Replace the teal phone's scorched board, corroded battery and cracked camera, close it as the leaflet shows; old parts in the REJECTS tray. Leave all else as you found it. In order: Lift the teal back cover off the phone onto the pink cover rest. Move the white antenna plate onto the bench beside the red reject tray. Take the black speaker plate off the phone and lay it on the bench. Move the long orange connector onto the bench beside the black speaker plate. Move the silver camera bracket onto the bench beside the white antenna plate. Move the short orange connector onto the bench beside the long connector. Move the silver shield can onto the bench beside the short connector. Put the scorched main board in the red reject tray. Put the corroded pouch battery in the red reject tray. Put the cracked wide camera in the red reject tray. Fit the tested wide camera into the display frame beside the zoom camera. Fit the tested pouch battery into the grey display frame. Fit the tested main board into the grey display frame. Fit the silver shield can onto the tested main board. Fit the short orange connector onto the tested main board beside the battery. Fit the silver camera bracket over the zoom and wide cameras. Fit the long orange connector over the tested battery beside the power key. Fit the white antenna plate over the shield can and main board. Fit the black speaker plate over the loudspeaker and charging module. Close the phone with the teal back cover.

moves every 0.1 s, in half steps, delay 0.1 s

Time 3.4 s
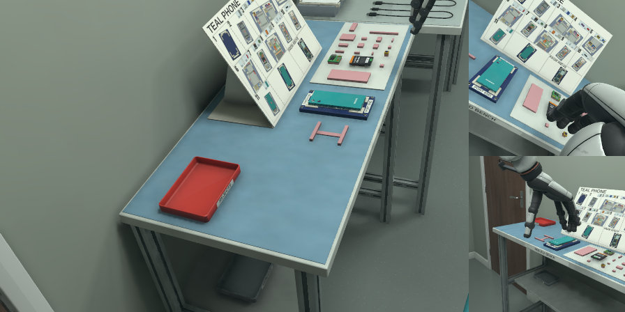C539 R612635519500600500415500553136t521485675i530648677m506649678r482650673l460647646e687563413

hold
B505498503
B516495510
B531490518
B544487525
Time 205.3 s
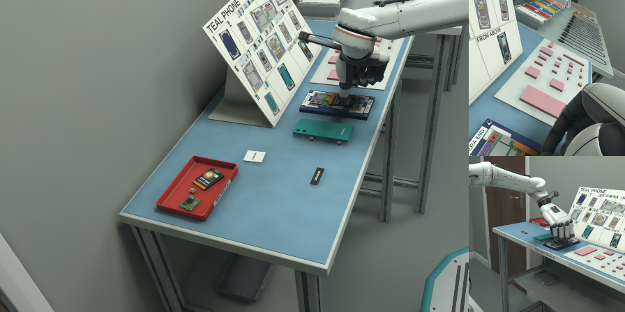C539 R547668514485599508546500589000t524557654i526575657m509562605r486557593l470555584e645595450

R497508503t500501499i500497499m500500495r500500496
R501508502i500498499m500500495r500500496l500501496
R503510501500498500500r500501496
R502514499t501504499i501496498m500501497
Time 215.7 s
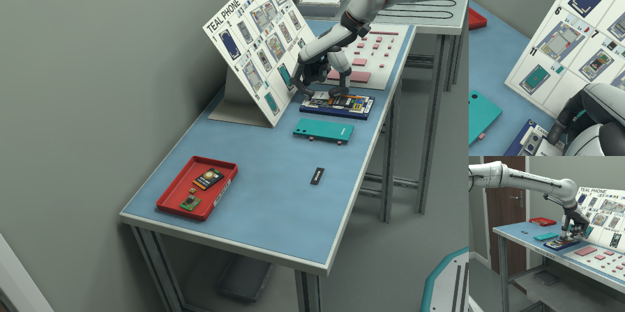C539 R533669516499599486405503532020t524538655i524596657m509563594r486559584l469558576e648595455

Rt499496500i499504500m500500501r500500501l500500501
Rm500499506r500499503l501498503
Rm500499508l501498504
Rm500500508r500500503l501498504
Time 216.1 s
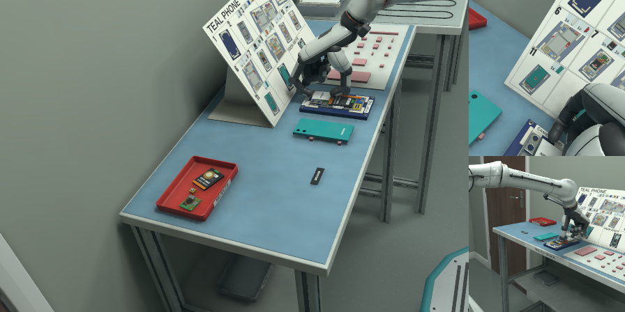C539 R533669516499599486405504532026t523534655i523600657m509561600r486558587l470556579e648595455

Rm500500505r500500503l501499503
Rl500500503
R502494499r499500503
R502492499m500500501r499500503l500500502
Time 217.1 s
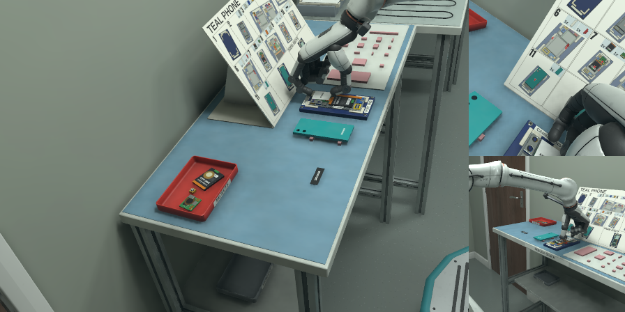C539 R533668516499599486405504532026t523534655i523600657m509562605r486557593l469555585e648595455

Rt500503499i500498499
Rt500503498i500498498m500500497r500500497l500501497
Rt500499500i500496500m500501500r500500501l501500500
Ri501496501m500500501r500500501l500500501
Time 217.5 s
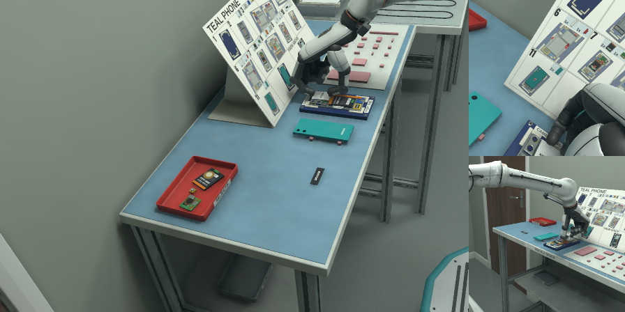C539 R533668516499599486405504532016t524541654i524594656m509562604r486557592l470556583e648595455

Rt500502501i500496501
Rt500504500i500497500m500500501
hold
Rt500500499i500498499
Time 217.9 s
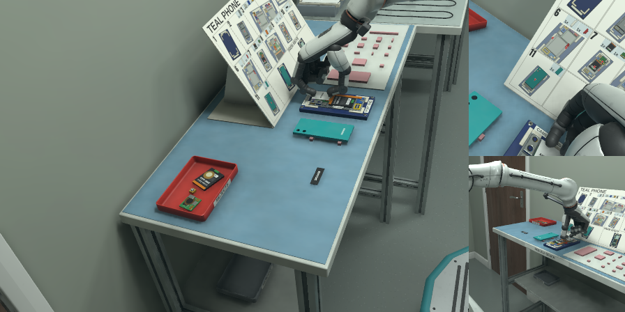C539 R533668516499599486405504532010t524544655i525589657m509561605r486557594l469555585e648595455

Rt501501499i501496498m500500498r500500498l501500498
Rt500498500i500499499m500501500r500499500l501500500
R502498499498498501500t500501500i500497500m500500499r500500499l501500499
R502500499497494503500t500501501i500501501m500500502r500500501l500500501
R503500501496492506500
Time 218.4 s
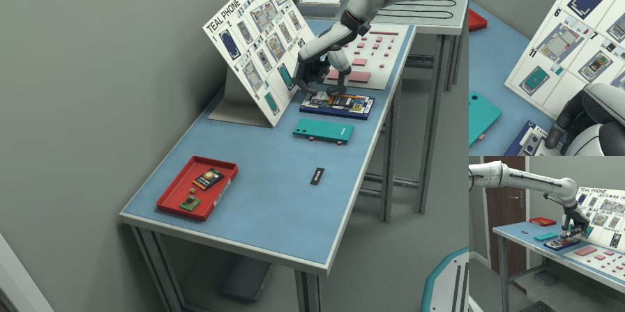C539 R533668516499599486405503530009t524544654i525586656m509562604r486557593l470555584e648595456

R503502503496492506500
R503502501496494506500
R502506499
R502508499
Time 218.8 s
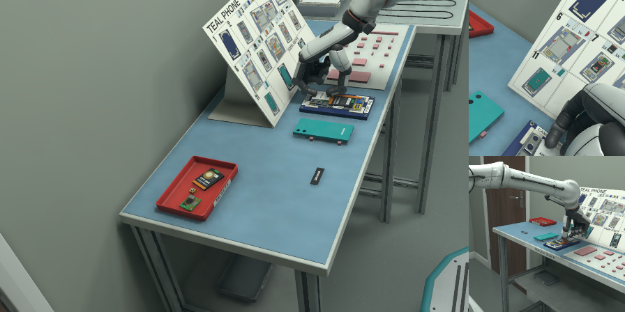C539 R533669516495598483403500525008t525545655i525587657m509561606r486557594l469555585e647595456

R502512499
R502516499i499500500
R502522499
R502524499
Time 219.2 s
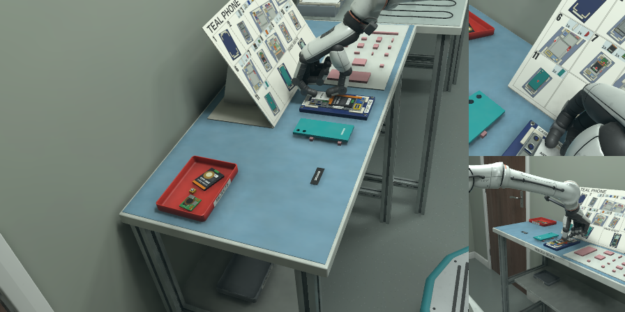C539 R533669516495598483403499525008t525545654i525587656m509561606r486557594l469555585e647595456

Rt500501500i500499500m500500499
Rt500503500i500497500m500500497r500500497l501500497
Rt500505499i501495499m500499495r500500496l501501496
Rr500500496
R502512499m500500495r500500496l501501496
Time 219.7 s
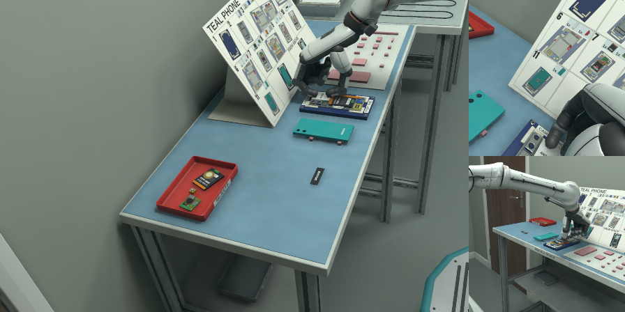C539 R534670516495598483403499526005t525547652i526584654m509561602r486557590l470556582e647595456

R500500500t500504501i500498500m500500495r500500496
R500480496r500501496l501501497
R499452487t500503500m500500496r500501496l500501497
R495446463500502500500t499496502i499505503m500501508r500500507l500499506
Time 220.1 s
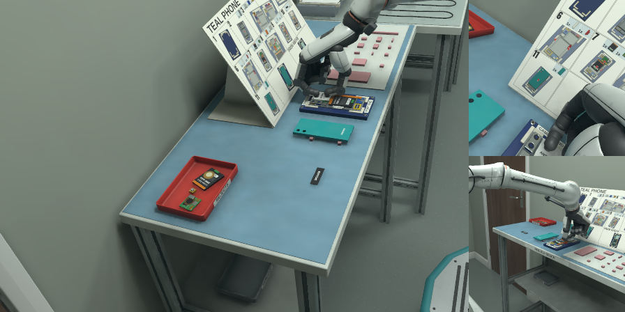C539 R533667515495598483403500526000t525551653i526582654m509561597r486557586l470557578e648595456

R490468432500506500500
R491490445i499504502
hold
Rm499500501
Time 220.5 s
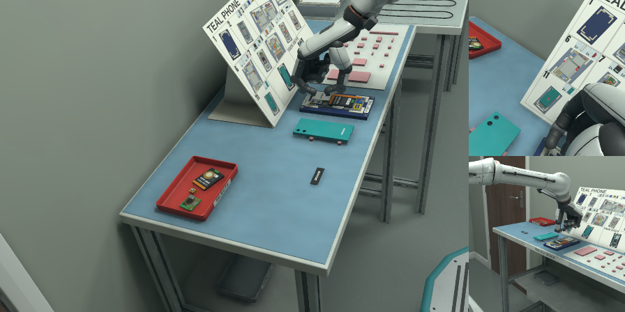C539 R532661505495599484404500528006t524547655i525587657m509562604r486557593l470556584e652594451

R502498499500500500500
R501498493
R500498485
R494500457500502500500
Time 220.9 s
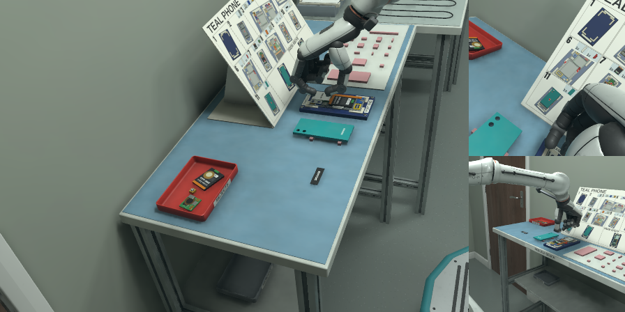C539 R532661504495599484404500528006t524546655i525587657m509561605r486557593l470556584e652594451

R487498422500506500500
R483496403500508500500
R484498400500508500500
R484500400500506500500
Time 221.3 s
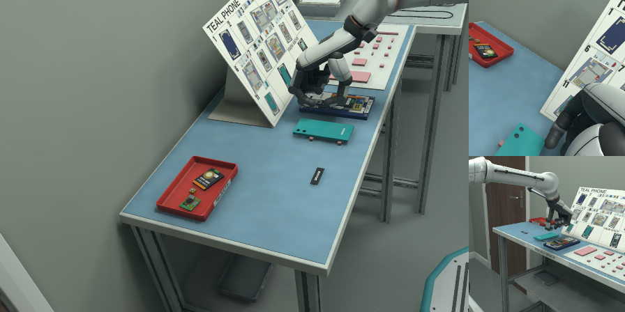C539 R528661487494599484406500533006t524547655i525587657m509561605r486557593l470556584e658594447

R484498400500506500500
R484498400500506500500
R484498400498506501500
R483502403498506501500
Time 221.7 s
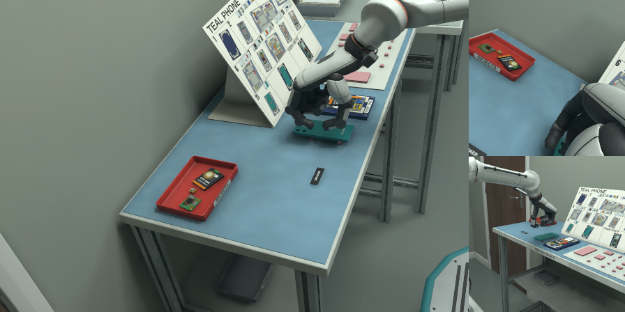C539 R525661465494599485407500538006t524547655i525587657m509561605r486557593l470556584e662594446

R484504404498506501500
R488520424498504501500i501500500
R493544455498502501500
R498550481
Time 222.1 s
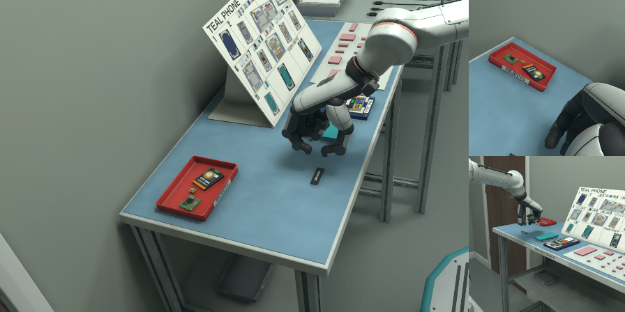C539 R521664447493599485409500541006t524546655i526587657m508561605r486557593l470556584e661594446

R500538496i499500500
R503520501
hold
hold
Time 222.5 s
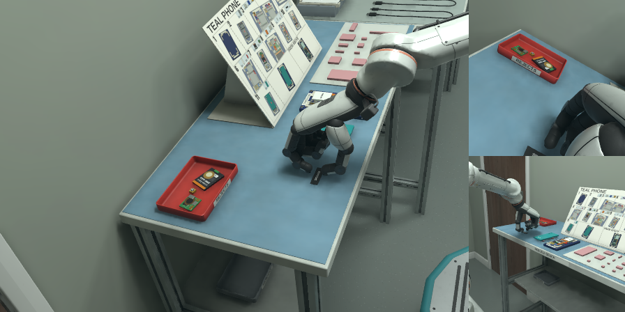C539 R521672446493599485409500542006t524547655i525587657m508561605r486557593l470556584e660594446

hold
R498500495
R494502487
R492506477
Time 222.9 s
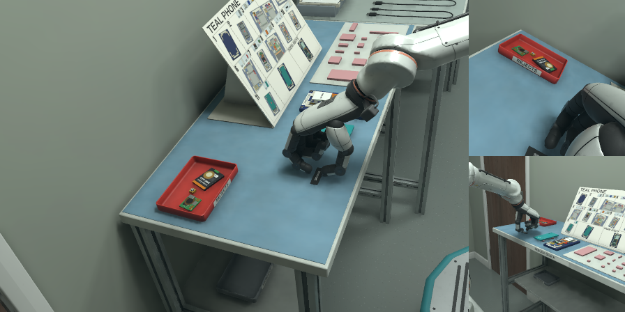C539 R520672444493598484409500542006t524547655i525587657m508561605r486557593l470556584e659594446

R490510472
R491512480
R499512492
R502508499
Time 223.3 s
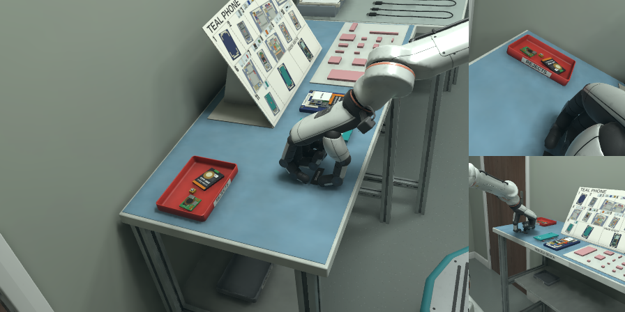C539 R519674440493599485409500541006t524547655i525587657m508561605r486557593l470556584e657594446

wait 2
R503502501t500505500i500495500
R503500501
Ri500495500
Rt501503500i501495500
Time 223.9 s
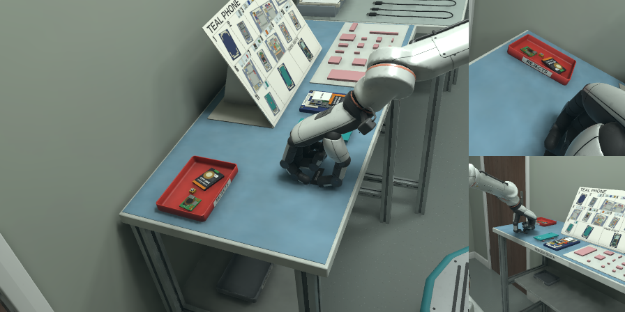C539 R519674440493599484409500541000t524551655i525584657m508561605r486557593l470556584e657594446

Rt501498500i501494500
Rt500499500i500498499
Rt500502498i500497497m500501498r500500498l500500498
Rm500500496r500500496l501500496
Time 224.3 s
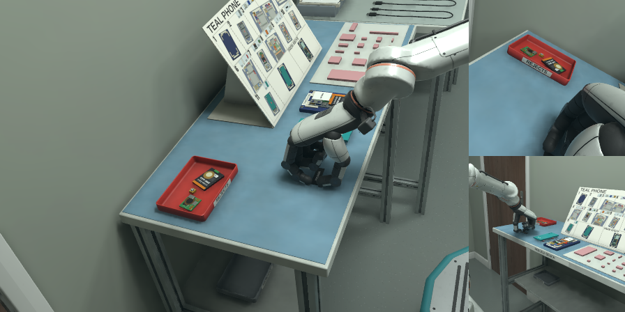C539 R519674440493598484409500541000t525550654i526581657m508561605r486557593l470556584e657594446

R501498502t500504499i500497499m500500495r500500496
R501486502m500500495r500500496l501501496
R501470502m500500496r500500496l500501497
R505446506t500504499m500500496r500501496l500501497
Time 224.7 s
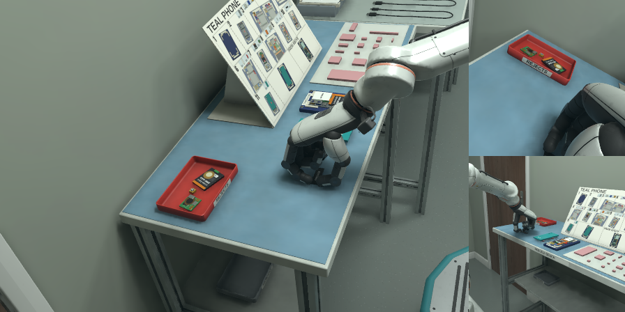C539 R519673440493598484409500542000t524552654i526581656m509562599r486557588l470556579e658594446

R510432517i500497499m500501496l500501497
R528446549r499502498
R546474578i501496498r499502498
R554490592
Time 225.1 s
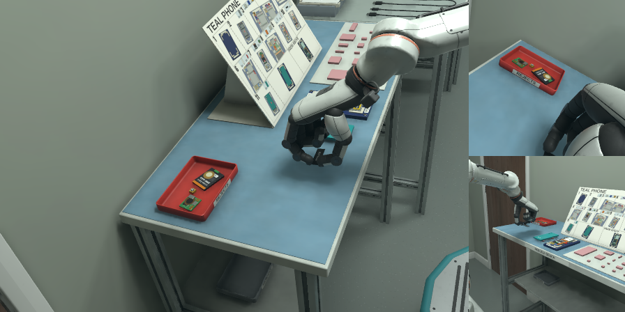C539 R523662447493599484409500542000t524552654i526581657m509563595r486558585l469558576e664594446

R556496596
R556500597
R556500596
R556500596
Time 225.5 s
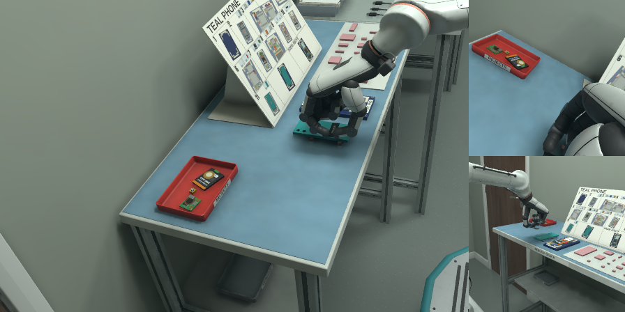C539 R535661468492598484409499541000t524552655i526581657m509563594r486559584l469558576e672595442

R555498594
R556500596501502497500
R552502593
R547514580
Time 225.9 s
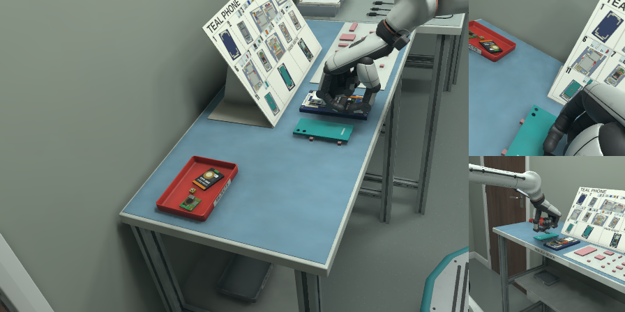C539 R546661488492598484409499542000t524552655i526581657m509563594r486559584l469558576e673595438

R537524563
R520532535
R508530512
R502520499
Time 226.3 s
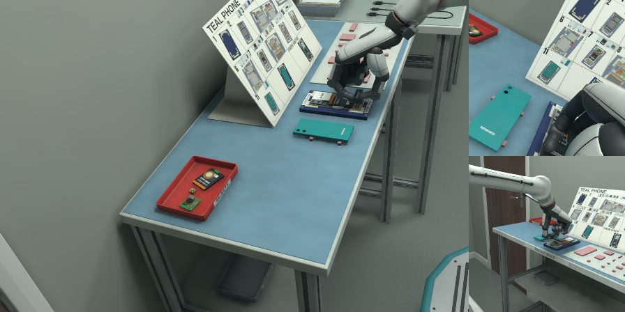C539 R552666499492598484409500542000t524552655i526581657m509563594r486559584l469558576e670595437

Rt501504498
Rt501503499i500497499m500500499
Rm500499500
Rm500500501r500500501l501500501
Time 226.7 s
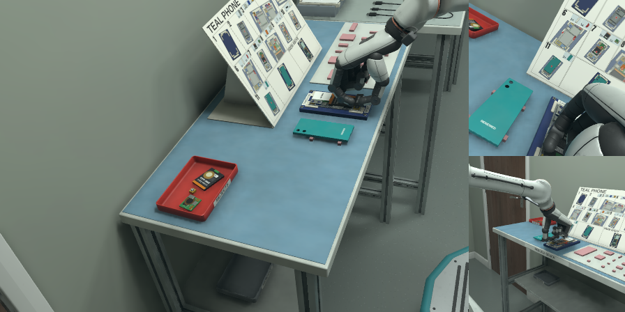C539 R553668499493598484409500542000t524552655i526581657m509563594r486559584l469558576e670595437

R500502500500504500500
R500504500500508500500m500500502
R500508500500508500500
R503512501500506500500
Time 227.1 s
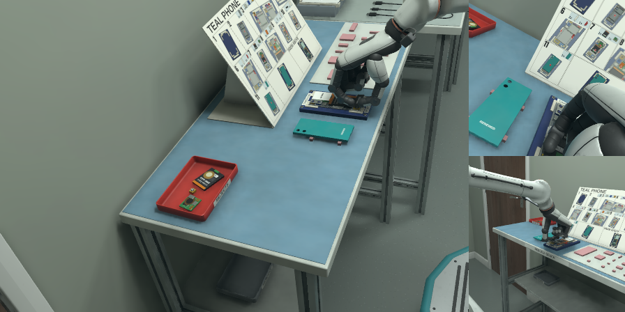C539 R552669499492598484411500545000t524552655i526581657m509562595r486559585l470558577e671595437

hold
hold
R500500500
Rm500500499
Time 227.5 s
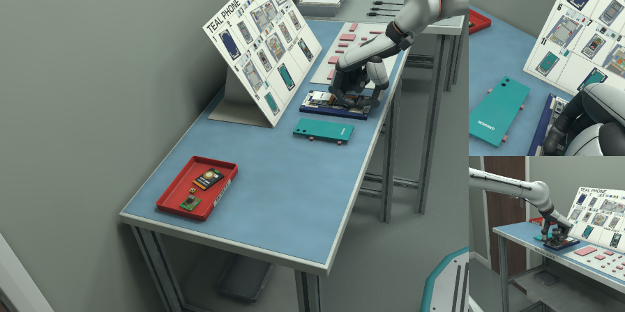C539 R552669499492599485412500547000t524552655i526581657m509562596r486559585l470558577e671595437

Rr500500499
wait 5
Rl500500499
Rt500501499i500499500
Rt500499500i500501500l500500501
Rl500500501
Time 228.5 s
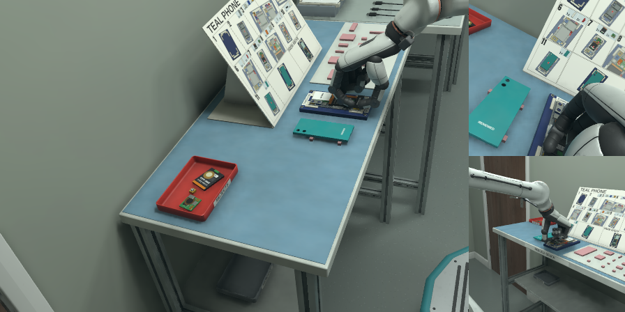C539 R552669499492599485412500547000t524552655i526580657m509562595r486559584l469558576e671595437

Rt500498500i500502500
Rt500497500i499503500
R500498500t500496500i499504500l501500500
Rt500496500i499504500m500500502r500500502l501500501
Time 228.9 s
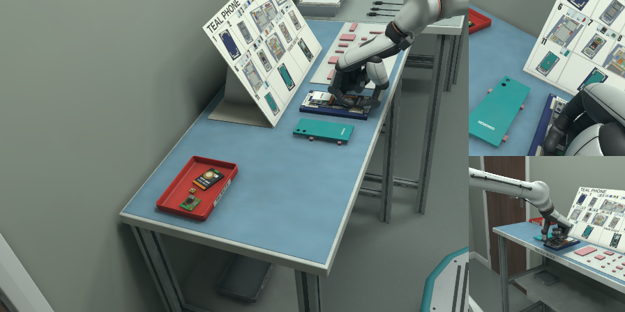C539 R552670499492598485412500547002t524549655i525583656m509562595r486559584l469558577e671595437

Rt500498500m500500503r500498504l500500502
Rm500500503r500498507
Rm500500503r500499506l500500502
R503496501m500500503r500500503l500500502
